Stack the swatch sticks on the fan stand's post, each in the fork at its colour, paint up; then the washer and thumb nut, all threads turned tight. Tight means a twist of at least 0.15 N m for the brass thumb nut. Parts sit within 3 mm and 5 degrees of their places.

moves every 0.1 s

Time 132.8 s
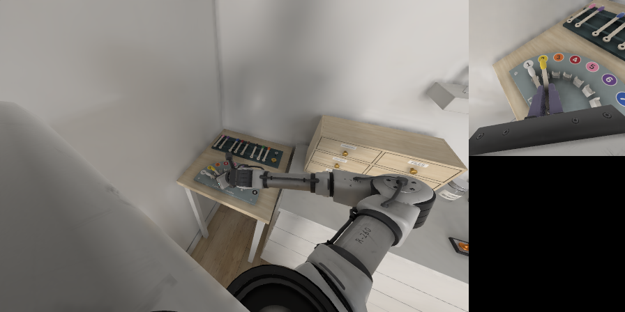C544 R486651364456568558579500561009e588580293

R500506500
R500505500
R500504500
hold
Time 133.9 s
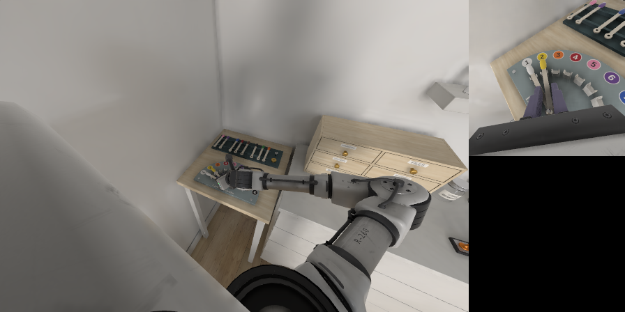C544 R486653364456568558579500561019e588582293

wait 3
R500493500
R501484501
R506477504500503500500
R514475510500507500500
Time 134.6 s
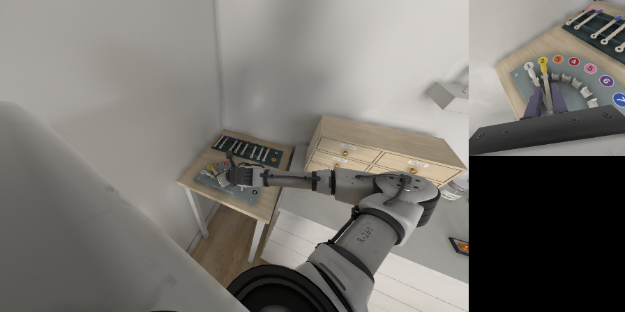C544 R486648365457568559580500560019e588577292

R527481518500514500500e506492490
R540489526499521500500e507503490
R550496532499526500500
R556499536499529500500
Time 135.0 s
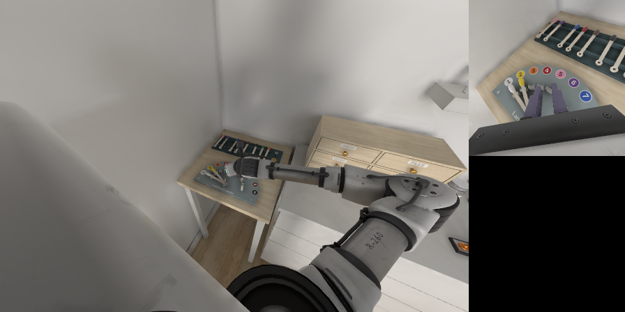C544 R501642375474569567593500537019e590576289

R559501537499531500500
R559502536499531499500
R558502534499530499500
R555501532499529500500
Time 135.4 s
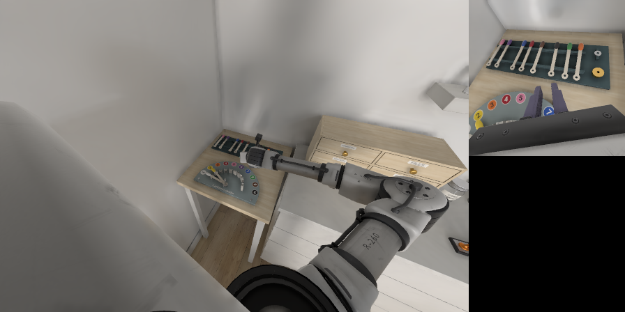C544 R525643389504570571600500494019e589579290

R548502528499525500500
R539504522499520500500
R529506517500515500500
R521508512500512500500
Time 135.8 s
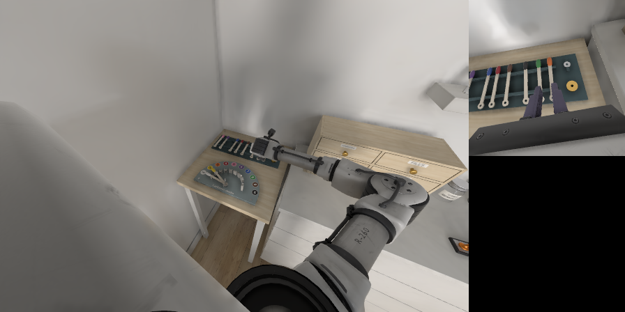C544 R542644399524571566594500465019e586582295

R514510508500508499500
R508511504500504499500
R503508502
hold
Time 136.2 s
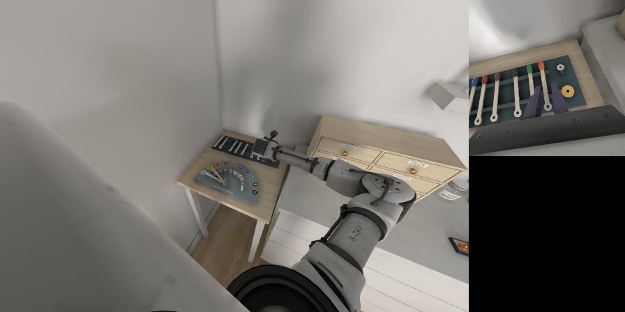C544 R546648401530571564591500458019e585585297

hold
hold
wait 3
R500504504
R499509508
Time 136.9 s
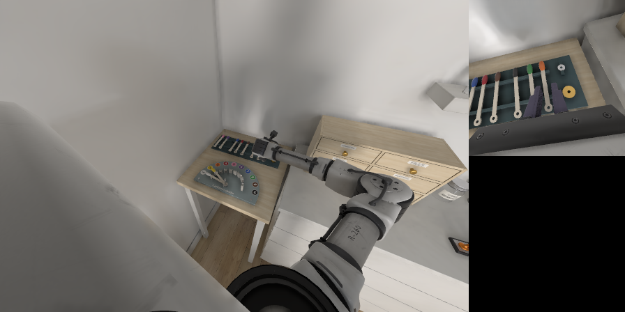C544 R546649402530571564591500458019e585585297

R499513508
R499513506
R500512504
R500510502
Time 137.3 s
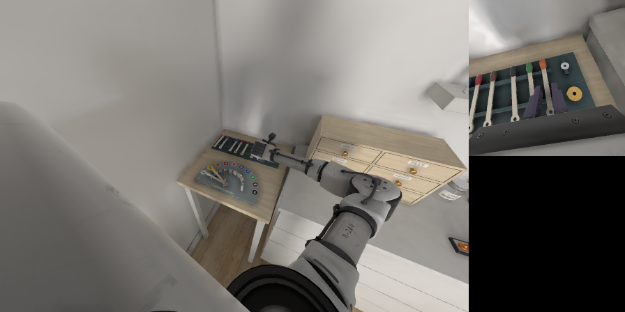C544 R546654405530571564591500458019e583589299

hold
hold
R500500500
R500500500500500500481
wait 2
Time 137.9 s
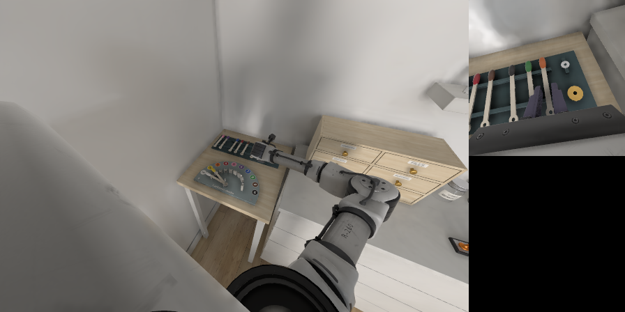C544 R546655405530571564591500458019e583589299

hold
hold
hold
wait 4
R500493500
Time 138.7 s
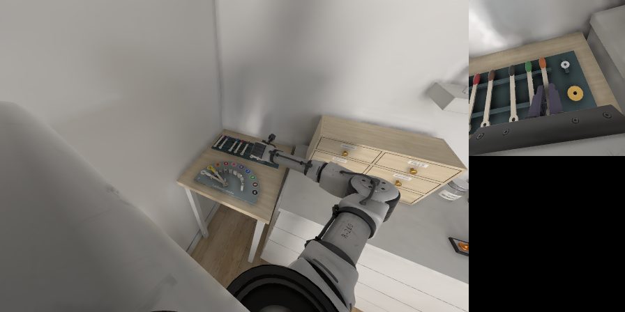C544 R546655405530571564591500458009e583589299

R498484499
R490476493500497500500e504483497
R480474486500492500500
R466478478500487500500
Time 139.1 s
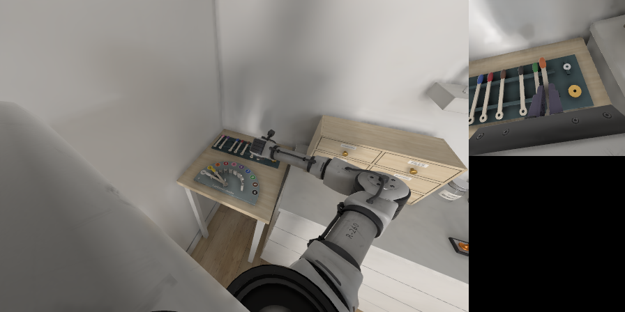C544 R542647402527571565593500463009e584584298

R454484471500482500500
R447491466500479500500
R445494463499478500500e503491494
R443496462499478500500e503491496
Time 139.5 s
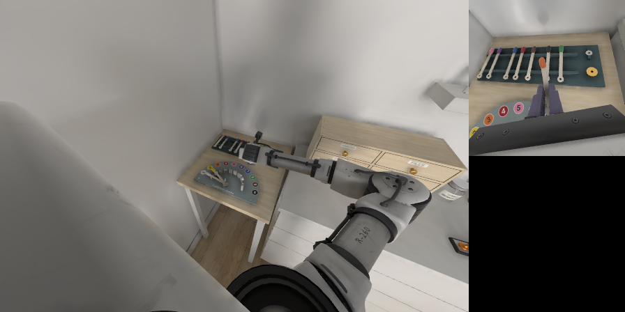C544 R521642389508571570599499489009e586580294

R443496462500478501500e500493499
R447497465500480501500
R453498468500482500500
R463499475500485500500
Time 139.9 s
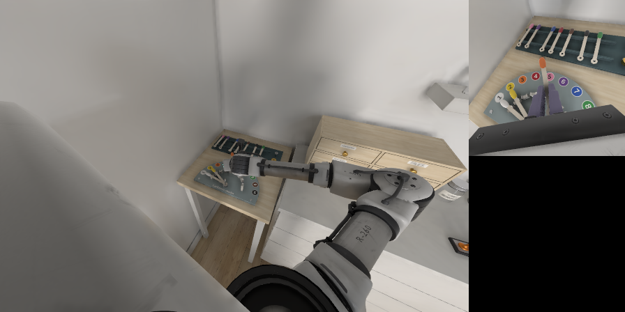C544 R500641374488571569598500517009e586578295

R471500480500488500500
R479502486499491500500
R484503489499494500500
R489506493500496500500
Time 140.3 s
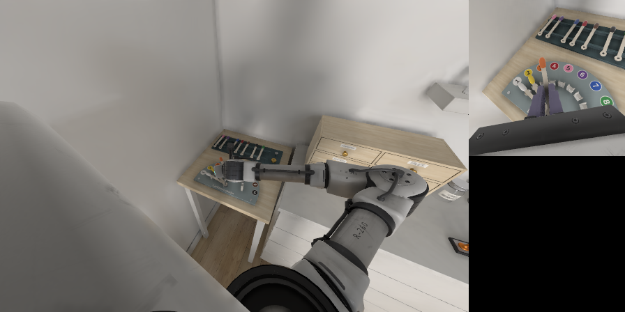C544 R490641367479571567595500531009e584577297

R493507495500497500500
R496505497
R499502499
hold
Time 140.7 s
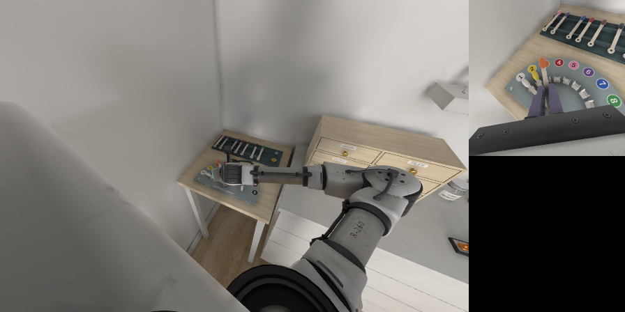C544 R488643366477571566594500533009e584579298

hold
R500500500
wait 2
R500501500
R500503500
R500505500
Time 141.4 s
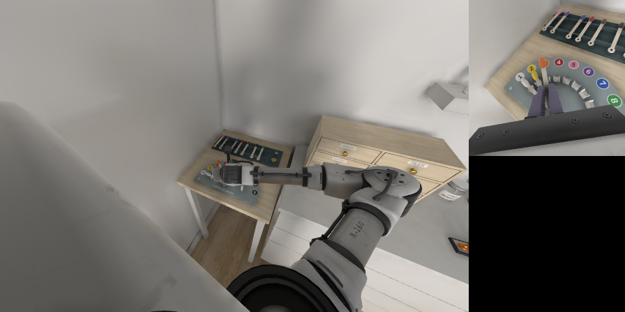C544 R488644366477571566594500533009e584579298

R500505500
R501504500
R501504500
R500505501
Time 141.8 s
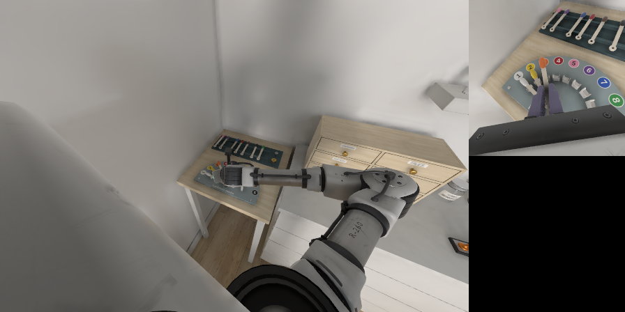C544 R489646366477571566594500533009e584581298

R499505501
R499505501
R500505501
R500506501
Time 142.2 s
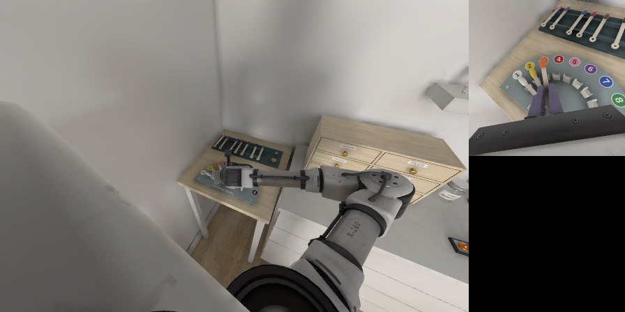C544 R488648366477572566594500533009e584582298

R500506501
R500506500
R500506500
R500506500
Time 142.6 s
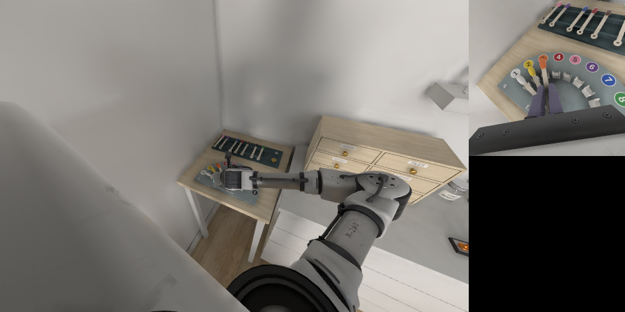C544 R488650366477572566594500533009e584584298

R500505500
R500506500
R500506500
R500505500
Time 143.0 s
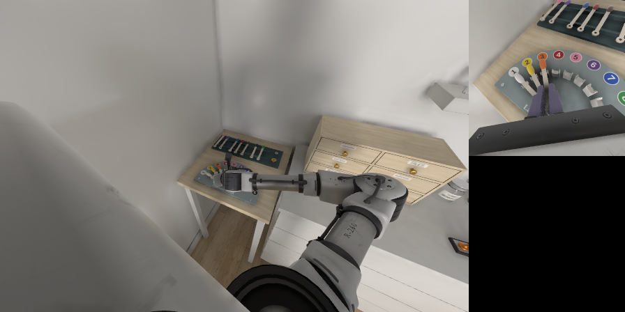C544 R488653366477571566594500533009e584586298

hold
hold
R500500500500500500510
hold
hold
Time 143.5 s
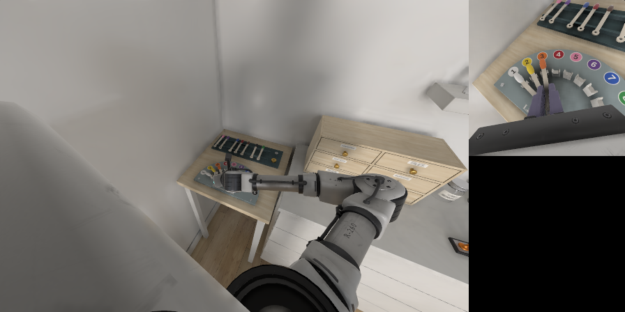C544 R488653366477571566594500533017e584586298

hold
hold
hold
R500492500
R501484501500501500500
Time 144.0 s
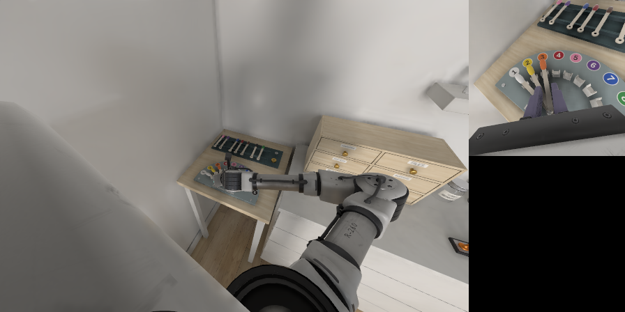C544 R488651366477571566594500533019e584586298

R503478508500503500500
R506477517500507501500
R511483531501513500500
R516491543501518500500
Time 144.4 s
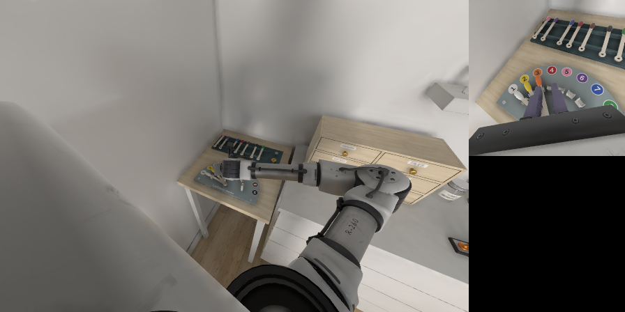C544 R492643375486571569598500520019e582581300

R520497554501522500500
R523500559501524500500
R523501560501525500500
R523501558501525500500
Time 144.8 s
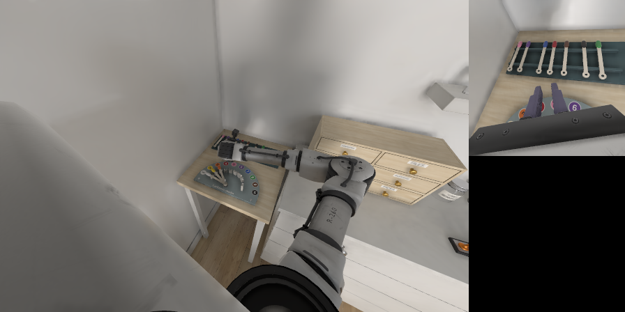C544 R501643399509570571599500487019e572583310

R520502550501522500500
R516504541501518500500
R513506532501514499500
R509508524501511499500
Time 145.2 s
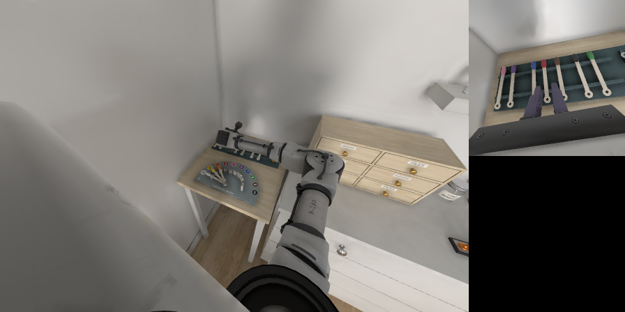C544 R507645415527570567593500463019e561587319

R506511514501507500500
R503511507501503500500
R502508503
R500503501
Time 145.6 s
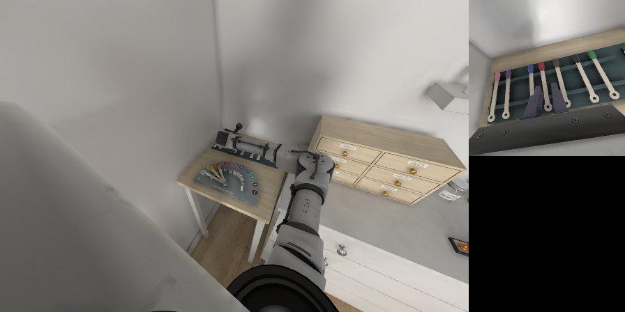C544 R508648418529569566591500459019e558590321

hold
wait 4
R499505504
R499509508
R499513508
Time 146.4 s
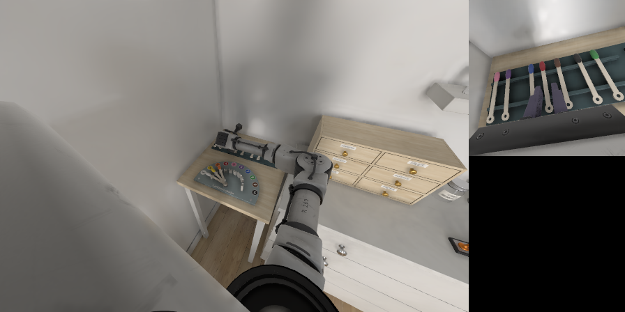C544 R508650420529569566591500459019e556591322

R499512506
R499511503e496503502
R499509502
R500506501
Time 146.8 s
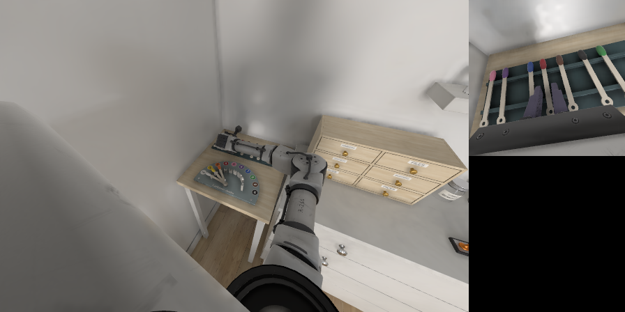C544 R508654421529569566591500459019e554593322

hold
hold
R500499500500500500481
hold
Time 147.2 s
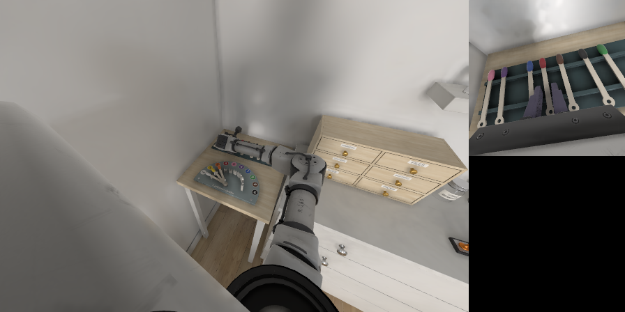C544 R508655421529569566591500459019e554593322

hold
hold
hold
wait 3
R500492500
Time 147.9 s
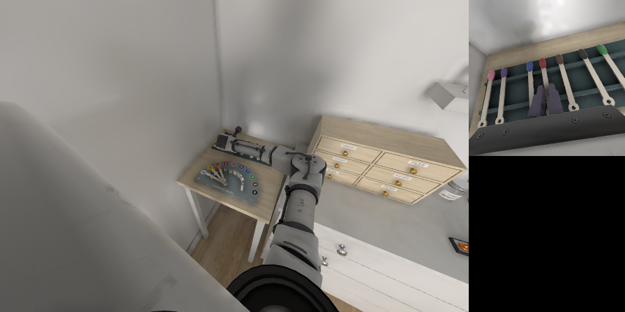C544 R508655421529569566591500459009e554593322

R500484498
R497475489500497500500
R493473477500495500500
R488477461500491500500
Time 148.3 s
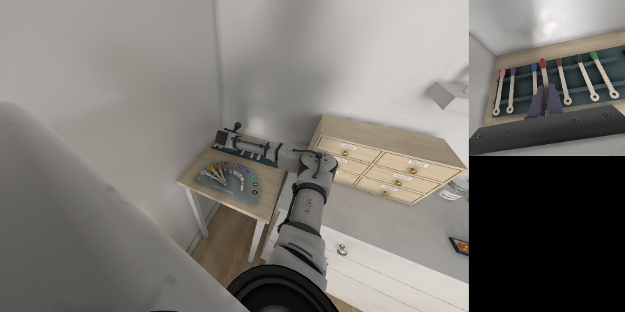C544 R506645415526569568593500464009e558588321

R485485447500488500500e530485481
R483491439500486500500e530486478
R481494437499485500500
R481496439499486500500
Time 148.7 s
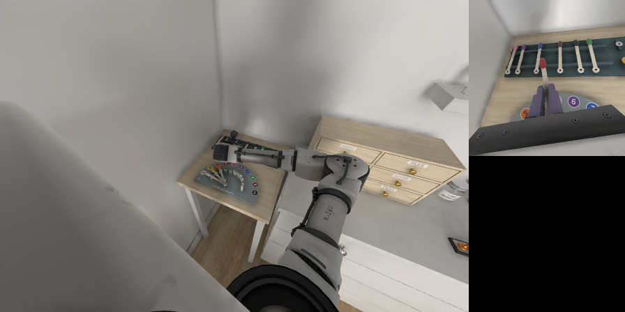C544 R499642390512569572599500483009e570584312

R483497442499487500500
R486498451500489500500
R489500462500491500500
R492502473499493500500
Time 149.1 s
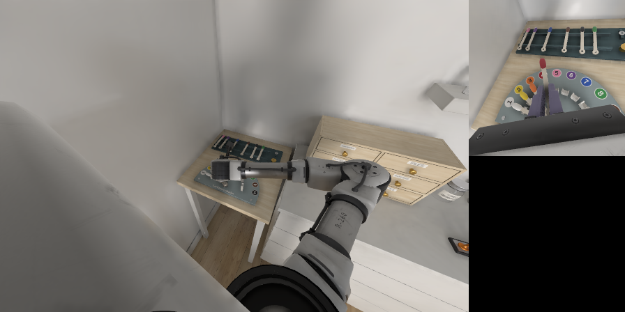C544 R493641372501569573600500498009e577582306

R493504481499495500500
R496506487500497500500
R497508491500498500500
hold
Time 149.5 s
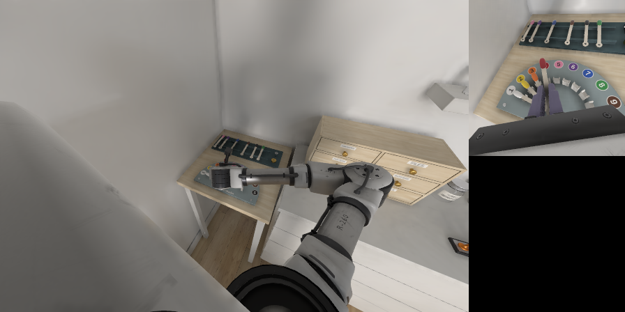C544 R492643367498569572600500502009e578583304

R499502499
hold
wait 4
R500502500
R500504500
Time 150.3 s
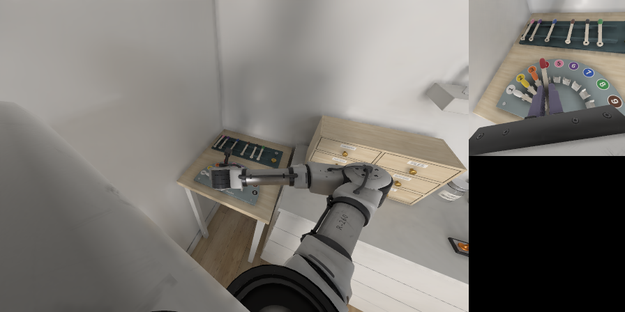C544 R492644367498569572600500502009e578584304

R500505500
R500505500
R500504500
R500504500
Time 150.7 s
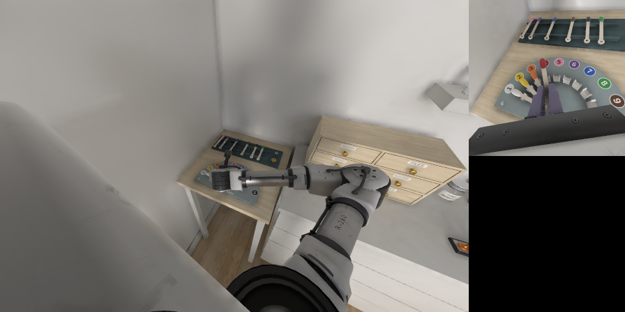C544 R491646367498569572600500502009e578585305

R500505501
R500506501
R500505501
R500506501
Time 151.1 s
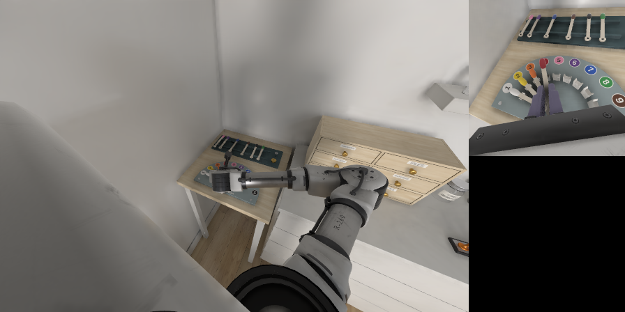C544 R491648367498569572600500502009e578586305

R500506501
R500506501
R500506500
R500507500
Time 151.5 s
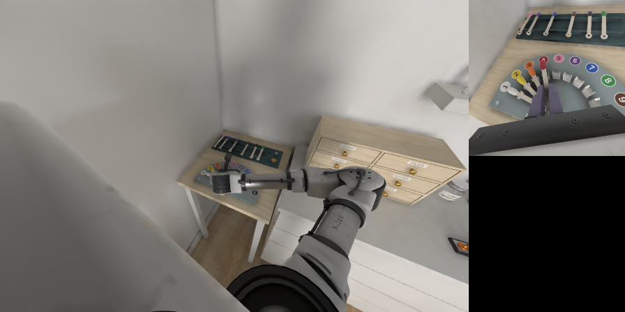C544 R492650367498569572600500502009e578588305

R500506500
R500506500
R500505500
hold
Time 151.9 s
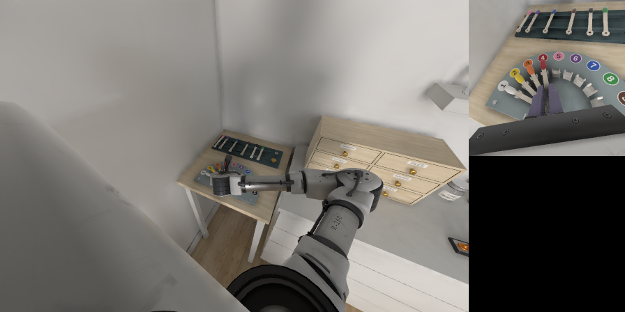C544 R491652367498569572600500502009e578589305

hold
R500500501500500500510
hold
hold
hold
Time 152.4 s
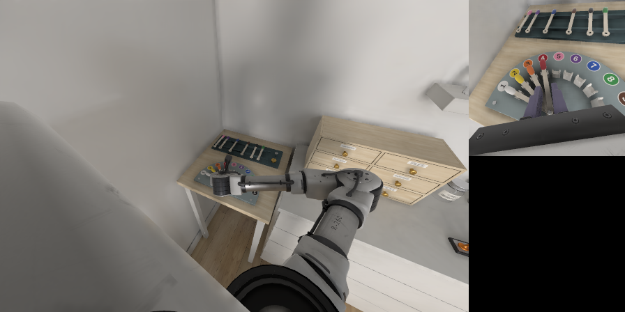C544 R491652367498569572600500502019e578589305

R500500500
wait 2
R500493500
R500485501
R499479508500502500500
R496479518500504500500
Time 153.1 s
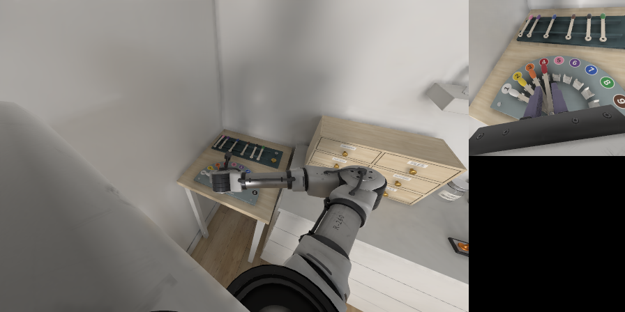C544 R491647368499569573600500501019e578586305

R493484533500507500500
R490491545500509500500
R489497554500511500500
R488500559500512500500e460502531
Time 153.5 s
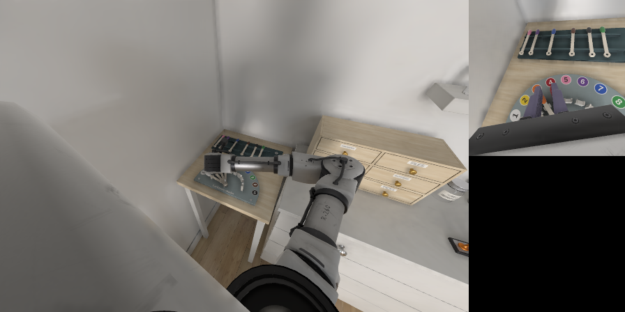C544 R488643385508569572599500489019e567586315

R487501561501512500500
R487501561501512500500
R487501560501512500500
R488501557501512500500
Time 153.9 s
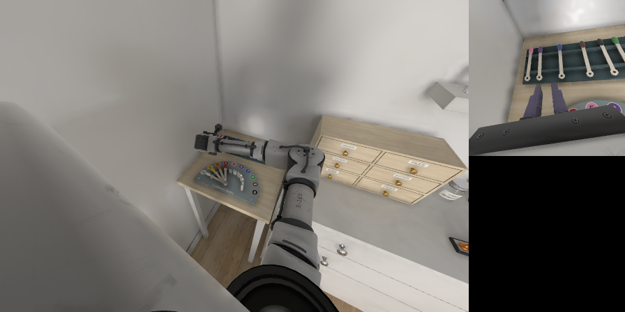C544 R483642410520569570596500472019e548587326

R490503548501510500500
R492504539501508500500
R494506530501506500500
R495508523501505500500
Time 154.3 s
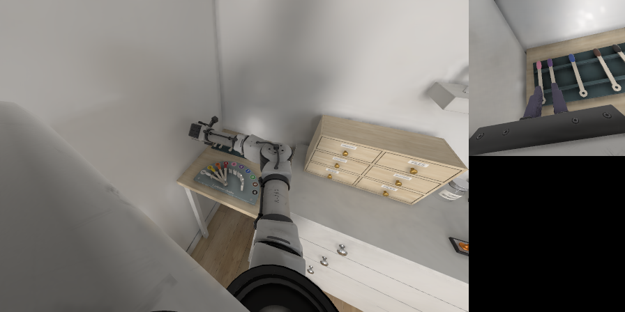C544 R479644427529569567592500460019e531590331

R497510515
R498511509500501500500
hold
R500503501
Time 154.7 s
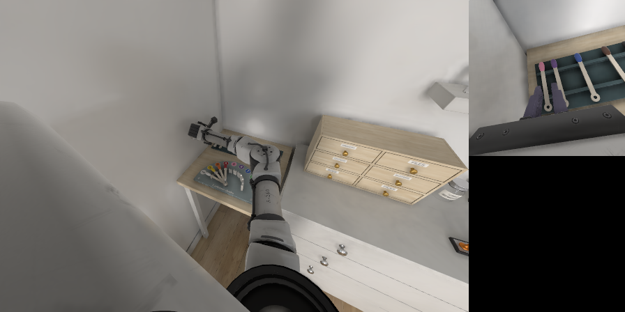C544 R478648431531569566591500458019e525593332

hold
hold
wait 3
R500505504
R499510507
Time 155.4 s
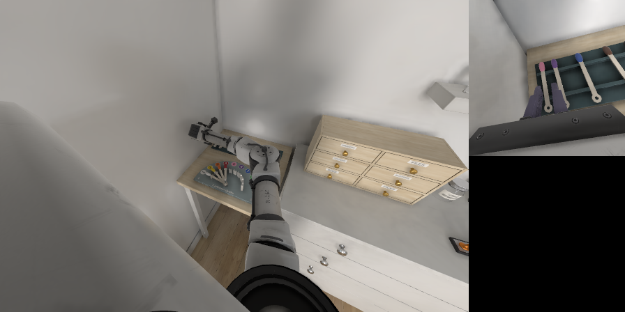C544 R478649432531569566591500458019e525593332

R498513508
R498512506
R500511504
R500510502e496503500
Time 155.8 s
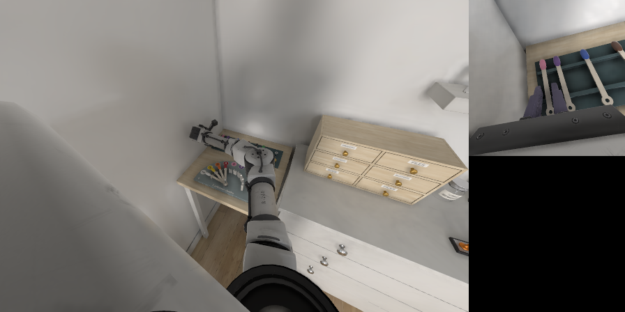C544 R478654435531569566591500458019e521596332

Re498500500
R500502500
hold
R500500500500500500481
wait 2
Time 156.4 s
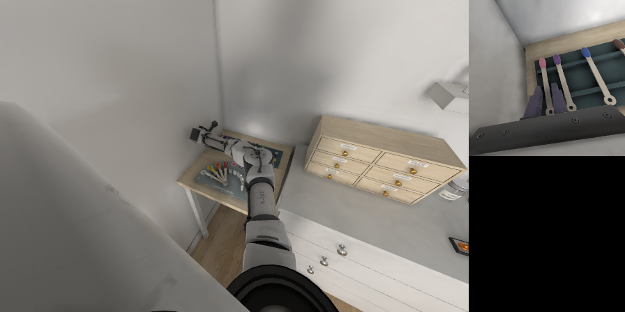C544 R478655435531568566591500458019e521596332

hold
hold
hold
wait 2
R500493500
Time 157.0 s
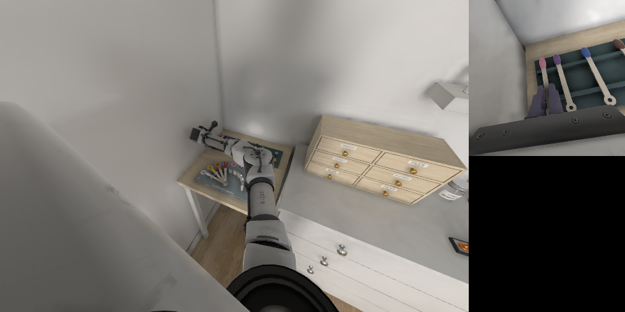C544 R478655435531568566591500458009e521596332

R501485499
R503478491
R505476480500499500500
R508478467500498500500
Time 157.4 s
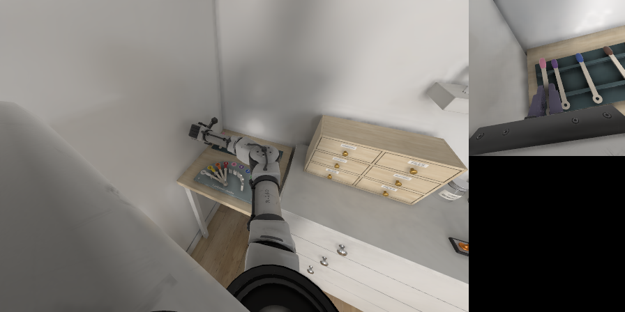C544 R479648431530568566591500458009e527592332

R511483455500497500500e544484491
R514490446500497500500
R515494442500497500500
R515497441499497500500
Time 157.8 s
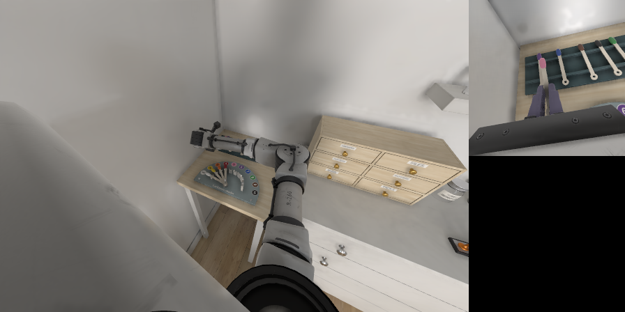C544 R484643410527568568593501463009e546588327

R515497441499496499500
R515497441499496499500e535491482
R515497442499497500500
R513498448499498500500
